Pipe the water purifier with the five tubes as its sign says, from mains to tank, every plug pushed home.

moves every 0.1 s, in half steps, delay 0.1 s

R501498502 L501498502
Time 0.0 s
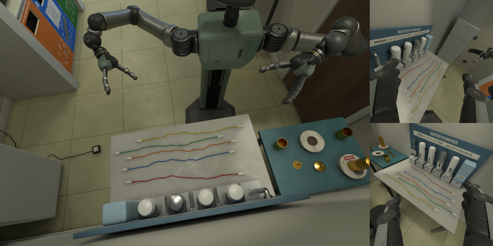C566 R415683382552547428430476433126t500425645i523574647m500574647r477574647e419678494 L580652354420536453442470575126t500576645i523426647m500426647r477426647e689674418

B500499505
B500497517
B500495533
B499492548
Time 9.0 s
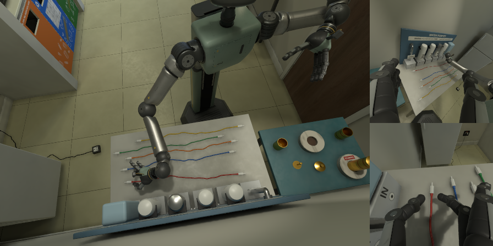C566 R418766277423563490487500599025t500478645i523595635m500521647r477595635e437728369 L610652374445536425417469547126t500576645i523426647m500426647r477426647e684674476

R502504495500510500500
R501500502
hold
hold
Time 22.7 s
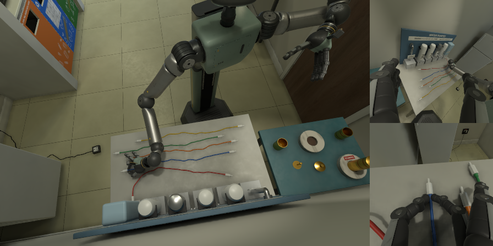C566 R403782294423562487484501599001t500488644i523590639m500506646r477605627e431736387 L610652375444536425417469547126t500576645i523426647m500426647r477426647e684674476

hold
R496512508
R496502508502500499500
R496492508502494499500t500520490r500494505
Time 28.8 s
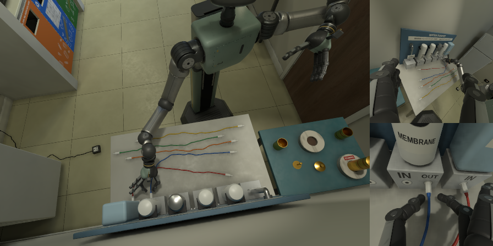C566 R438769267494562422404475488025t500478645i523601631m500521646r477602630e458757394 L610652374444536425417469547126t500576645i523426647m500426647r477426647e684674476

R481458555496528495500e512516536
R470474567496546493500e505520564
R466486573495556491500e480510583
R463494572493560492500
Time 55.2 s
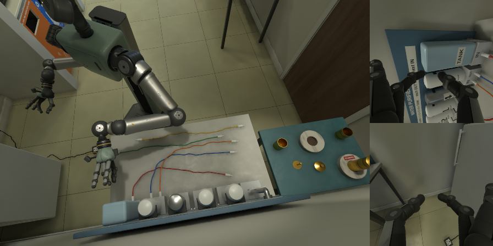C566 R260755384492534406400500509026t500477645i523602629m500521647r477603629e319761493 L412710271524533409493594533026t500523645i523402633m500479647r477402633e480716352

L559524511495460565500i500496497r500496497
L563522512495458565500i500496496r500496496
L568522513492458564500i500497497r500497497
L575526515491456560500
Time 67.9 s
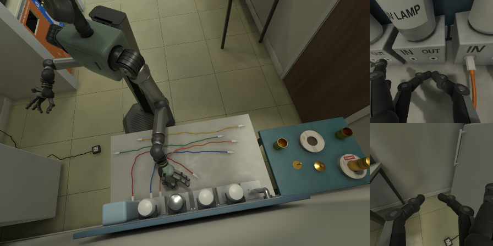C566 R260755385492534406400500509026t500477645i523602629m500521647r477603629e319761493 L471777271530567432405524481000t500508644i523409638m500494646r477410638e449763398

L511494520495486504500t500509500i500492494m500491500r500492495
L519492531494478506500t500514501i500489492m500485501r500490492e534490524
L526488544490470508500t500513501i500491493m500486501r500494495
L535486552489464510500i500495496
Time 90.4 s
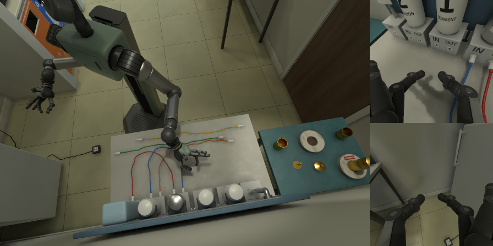C566 R260755385492534406400500509026t500477645i523602629m500521647r477603629e319761493 L502762299555566448421519441026t500523645i523397629m500479647r477400632e470755413

L575502584488452502500
L575506584490454501500
L578512585490452501500
L579514583490452501500
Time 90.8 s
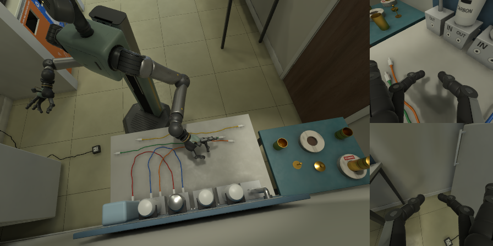C566 R260755385492534406400500509026t500477645i523602629m500521647r477603629e319761493 L520763317569564465447511416026t500523645i523397629m500479647r477400632e484742425

L579518581490452501500
L574520580491454503500
L564518569492460503500e501490521
L554516558494466500500e499494515
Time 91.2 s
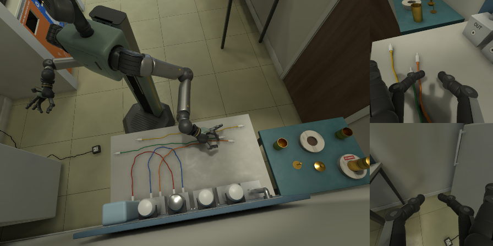C566 R260755385492534406400500509026t500477645i523602629m500521647r477603629e319761493 L537767335576563485479503402026t500523645i523397629m500479647r477400632e489735431

L538510542496476499500e501496508
L524506528496484501500e499500503
L512500515e499500498
Le502500499
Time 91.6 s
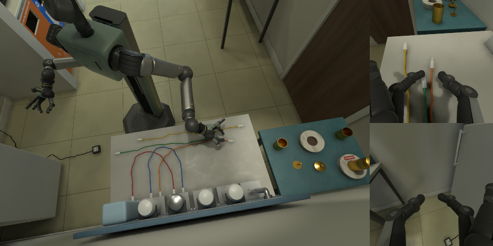C566 R260755385492534406400500509026t500477645i523602629m500521647r477603629e319761493 L545770343577563496495499400026t500523645i523397629m500479647r477400632e489734433

hold
L500498500
hold
hold
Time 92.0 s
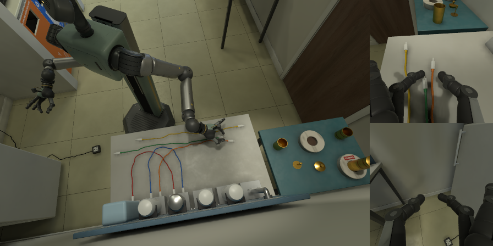C566 R260755385492534406400500509026t500477645i523602629m500521647r477603629e319761493 L545770343577563496495499400026t500523645i523397629m500479647r477400632e489734433

L498498501
hold
L497498499
L496498499
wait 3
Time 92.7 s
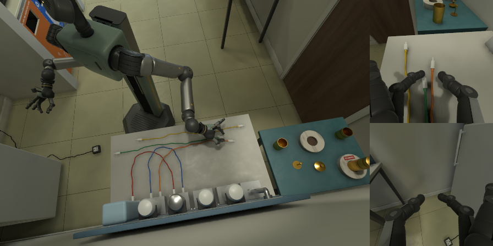C566 R260755385492534406400500509026t500477645i523602629m500521647r477603629e319761493 L545770343577563496495499400026t500523645i523397629m500479647r477400632e489734433

L509508497t500496500m500504500r500497497
L521522493t500497499i500501500m500504499
L532536489t500490497i500503502m500514495r500499499
L534542488t500498500i500500499m500502500r500497497
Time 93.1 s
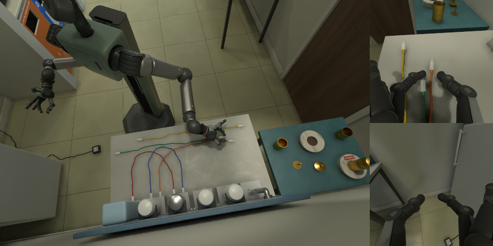C566 R260755385492534406400500509026t500477645i523602629m500521647r477603629e319761493 L548773342577563496495500400020t500520645i523398630m500482646r477401632e488736432

L525542492t500494498i500500501m500507498r500497498
L511534496t500502501i500498499m500495502r500496496
L502520495m500496502
L501508491
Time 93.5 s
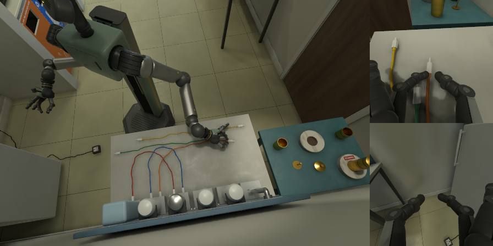C566 R260755385492534406400500509026t500477645i523602629m500521647r477603629e319761493 L553782340577563496495500400012t500516644i523397629m500487645r477399631e485740428

L501504489
L499502490
L497500491
L498498494
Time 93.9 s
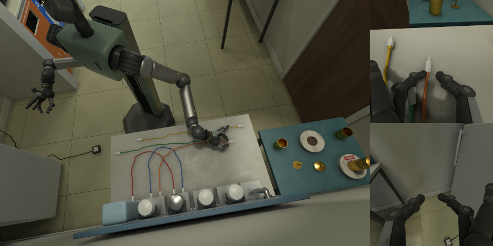C566 R260755385492534406400500509026t500477645i523602629m500521647r477603629e319761493 L553783337577563496495500400018t500518645i523397629m500483647r477398629e485741425

L499500504
L499502515
L498506513
L500510506
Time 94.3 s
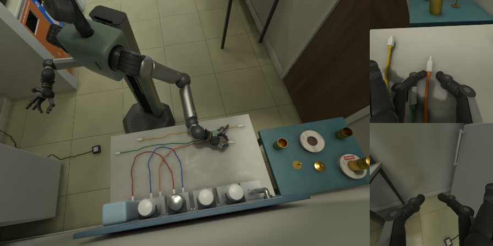C566 R260755385492534406400500509026t500477645i523602629m500521647r477603629e319761493 L553783339577563496495500400018t500518645i523397629m500483647r477398629e485741426

L501516502
L499520504t500499501m500502500
L500518506t500496501m500506500
L500518506
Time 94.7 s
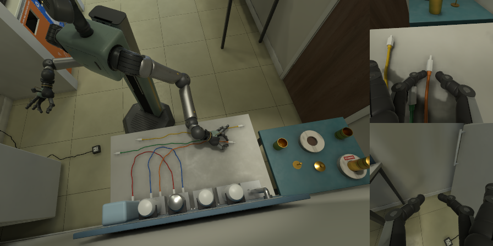C566 R260755385492534406400500509026t500477645i523602629m500521647r477603629e319761493 L553784338578563496494501400016t500517645i523397629m500484647r477396627e485741425

Lt500495500m500506500
Lt500494500m500506500
L501520508498496501500t500494499m500506499
Lt500493499m500506499r500502502
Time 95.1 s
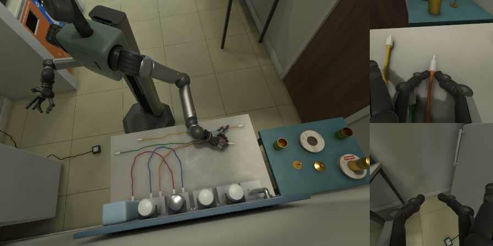C566 R260755385492534406400500509026t500477645i523602629m500521647r477603629e319761493 L553784338578563495493500400007t500515646i523397629m500491647r477395627e485741426

Lt500493499m500502499
Lt500491497i500501501m500512495r500503503
Lt500483492i500504504m500523487r500505505
Lt500477488i500507506m500532480r500506505
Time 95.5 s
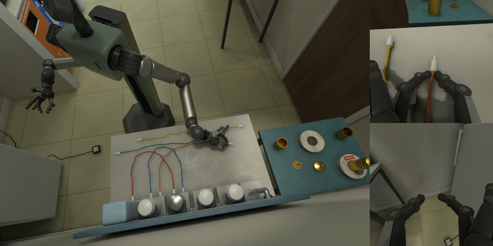C566 R260755385492534406400500509026t500477645i523602629m500521647r477603629e319761493 L553784338578562495494500400003t500514646i523398630m500493647r477395627e485741426

Li500507506r500506505
Li500507505r500506505
Li500507505r500506505
Li500506504
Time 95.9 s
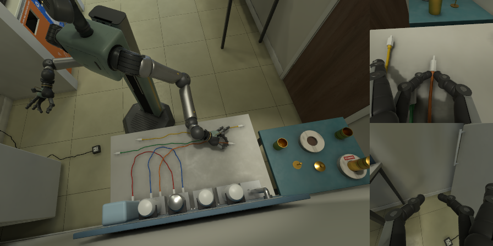C566 R260755385492534406400500509026t500477645i523602629m500521647r477603629e319761493 L553784338578562496494501400002t500513645i523407637m500494646r477396628e485741425

L501518508i500507504
L501510508
L503502508i500505503r500506505
L502488506496502501500i500506503r500506505
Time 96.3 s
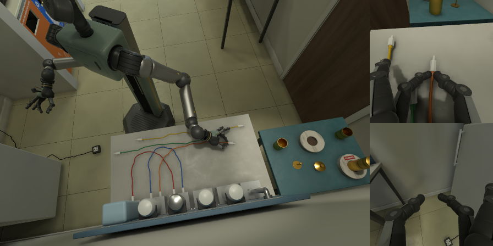C566 R260755385492534406400500509026t500477645i523602629m500521647r477603629e319761493 L553784339578563497494502400002t500513645i523414641m500494646r477398629e486741426

L500472500497508499500r500506505
L494452487499522496500r500506505
L486440473502534495500t500483492i500504502m500523487r500506505
L481444458506544494500t500489495i500504502m500515493r500507505
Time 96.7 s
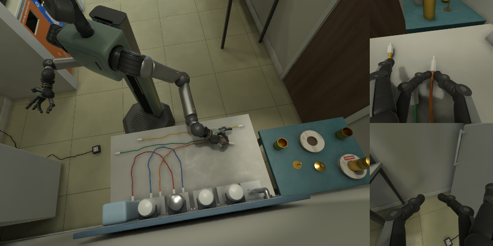C566 R260755385492534406400500509026t500477645i523602629m500521647r477603629e319761493 L552777337577562488483502401002t500513645i523419644m500494646r477404635e483742428

L479454444508552493500i500503501r500507504e450540496
L477464438508554493500t500488495m500517492r500507504e445546481
L478472436508554493500t500485494m500520490r500507504e448544465
L477482432508556493500t500487494m500517491r500507504e459538455
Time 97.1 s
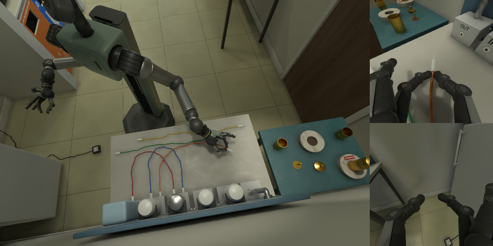C566 R260755385492534406400500509026t500477645i523602629m500521647r477603629e319761493 L547768324571561463448510415002t500513645i523423645m500494647r477413640e474750428

L475492433508554493500t500485494m500520490r500507503
L473504435508552493500t500483493m500522488r500506503
L475512439508550493500t500481491m500525485r500504502
L475520445507548496500t500480490m500528483e523490473
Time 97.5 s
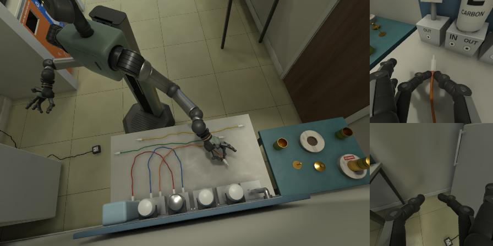C566 R260755385492534406400500509026t500477645i523602629m500521647r477603629e319761493 L541767308555560442420517443002t500513646i523423645m500493647r477421644e468755418

L476524449507546496500t500478489m500531481
L479528450507542496500
L481526451505536496500
L488518460504522499500t500480490m500527484
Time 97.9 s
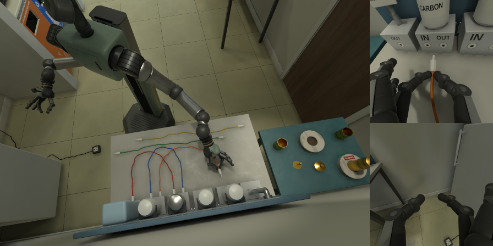C566 R260755385492534406400500509026t500477645i523602629m500521647r477603629e319761493 L536773297536562430407523473002t500513645i523423645m500494646r477422645e473753413

L498510469502510499500t500482491m500525486r500501501
L500502483t500484492m500522488
Lt500489495m500515493
L499496503500500500500
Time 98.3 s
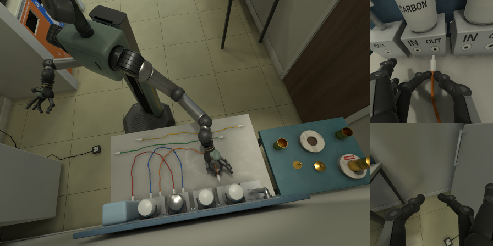C566 R260755384492534406400500509026t500477645i523602629m500521647r477603629e319761493 L535775290531562428405524480002t500513645i523423645m500493647r477423646e476750408

hold
L499498503
hold
L498498501
L499498492502502499500
L502498482504504501500
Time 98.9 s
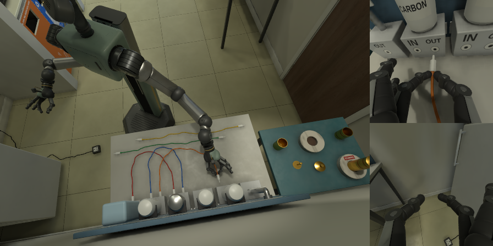C566 R260755385492534406400500509026t500477645i523602629m500521647r477603629e319761493 L534776290530563428405524480002t500513645i523423645m500493647r477423646e476750408

L504498480503504501500
L502498480
L502498480502502499500
L502496480
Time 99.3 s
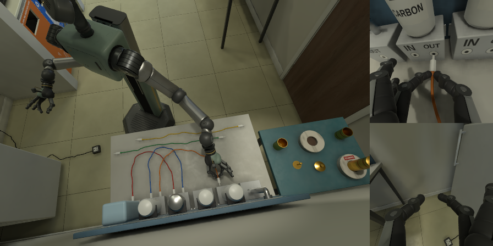C566 R260755385492534406400500509026t500477645i523602629m500521647r477603629e319761493 L535776286528564429404524483002t500513645i523423645m500493647r477423646e479749403

L502496480500500500500
L501498478t500488495m500517492r500499499
L501498472t500486494m500520490
L502502470t500483493m500522488
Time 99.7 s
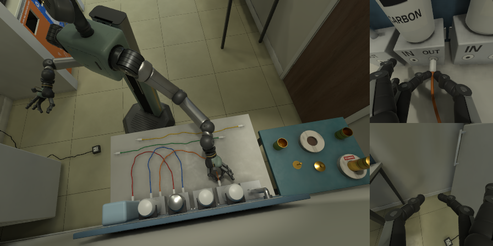C566 R260755385492534406400500509026t500477645i523602629m500521647r477603629e319761493 L536776282528565429404524484002t500513645i523423645m500494646r477423645e480747399

L505500465t500482491m500525485
L505496460t500480490m500527484
L505502465t500482492i500498499m500525486r500499500
L504500469t500486495i500496498m500520491r500497499
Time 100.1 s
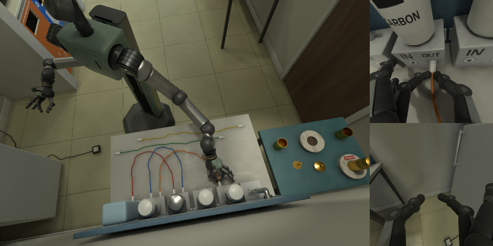C566 R260755386492534406400500509026t500477645i523602629m500521647r477603629e319761493 L536776280529565430404524483002t500513644i523423645m500493646r477422645e480746396

L502500480t500491497i500493497m500514495r500494497e504494499
L502500493t500494498i500491495m500509497r500491495e503498509
L499500504i500490495r500490494
L498500513i500491495r500491495
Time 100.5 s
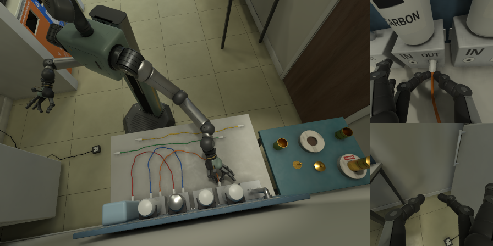C566 R260755385492534406400500509026t500477645i523602629m500521647r477603629e319761493 L536776280528565429404524484003t500513645i523415641m500493646r477415641e481746398

L498500511t500492497m500511496
L496500508m500512495
Lt500491497m500514495
Lt500490496m500515493r500501501
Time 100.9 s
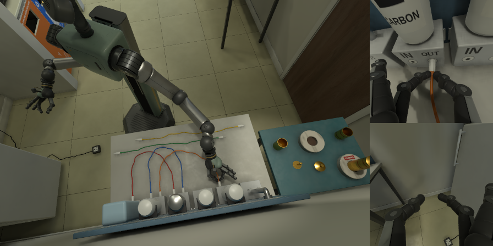C566 R260755384491534406400500509026t500477645i523602629m500521647r477603629e319761493 L536776281528564429404524484003t500512645i523408638m500492647r477407637e480747399

hold
L499498504t500495497i500498498m500509495r500498499
L499496504t500504499i500493494m500496498r500493494
Lt500509500i500490492m500487500r500490492
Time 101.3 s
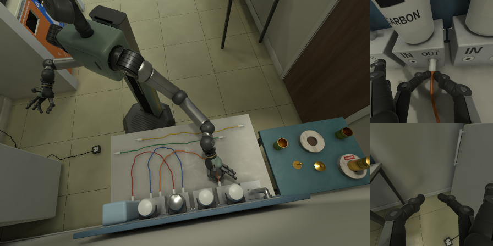C566 R260755384492534406400500509026t500477645i523602629m500521647r477603629e319761493 L536776281528564429404524484003t500513645i523407637m500493647r477406637e480747399

L499490509t500510500m500486500
L498480511m500489501r500493494
L496470518t500504500m500495500r500497497
L493454534498494501500m500499500
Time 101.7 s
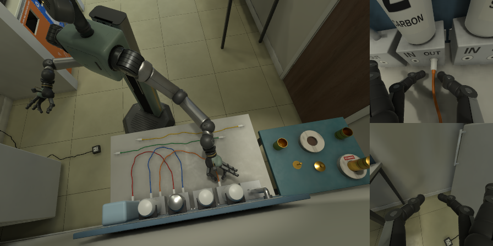C566 R260755385492534406400500509026t500477645i523602629m500521647r477603629e319761493 L536773283528564429404524484025t500522645i523398629m500479646r477398630e480747400

L490442552496484501500
L488452570494466502500
L486470583492448503500e450536557
L486482589489438506500e452530569
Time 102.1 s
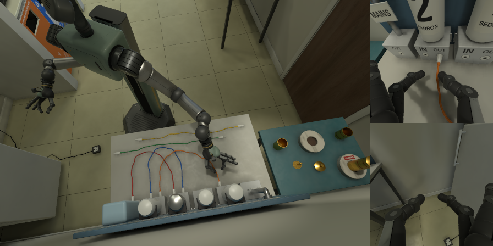C566 R260755385492534406400500509026t500477645i523602629m500521647r477603629e319761493 L534764295541563433409522465026t500523645i523398629m500479646r477398629e476751406

L486488587487436506500e476508578
L485496586489436506500e518476589
L485502586489436506500e568434589
L487512585489434506500e604396570
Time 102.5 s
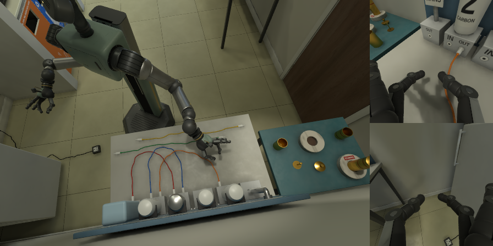C566 R260755385492534406400500509026t500477645i523602629m500521647r477603629e319761493 L532762315565561454435514426026t500523645i523398629m500479646r477397629e472752423

L487520585489434506500
L488526582489434506500
L489526580491436505500
L492522570493444504500e531460485
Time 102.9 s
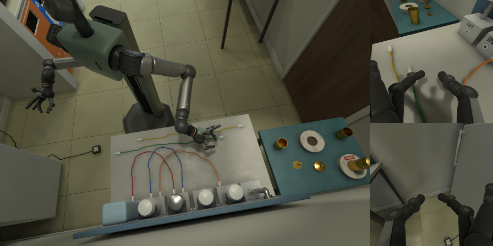C566 R260755385492534406400500509026t500477645i523602629m500521647r477603629e319761493 L531766334578561485477504403026t500523645i523398629m500479646r477397629e493729432

L495516559493452504500e511486488
L495512542495466504500
L496508527498478501500
L499504515500488500500
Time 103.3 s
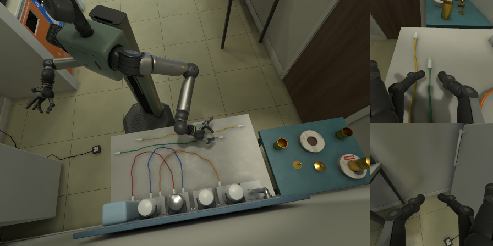C566 R260755385492534406400500509026t500477645i523602629m500521647r477603629e319761493 L530769345577563506508499400026t500523645i523398629m500479646r477397629e497724429

hold
hold
hold
L507508502t500497500m500503500
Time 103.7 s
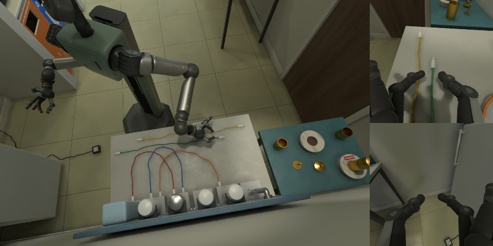C566 R260755385492534406400500509026t500477645i523602629m500521647r477603629e319761493 L530770347577563509511499401026t500523645i523398629m500479646r477397629e498723429

L517522500500498500500t500495499i500501501m500507498r500501501
L528536501t500499500i500500499m500500501r500499500e497512491
L533546504500496500500t500498499i500501500m500503499r500500501e497512486
L528548503t500491497i500504503m500513495r500504503e493516486
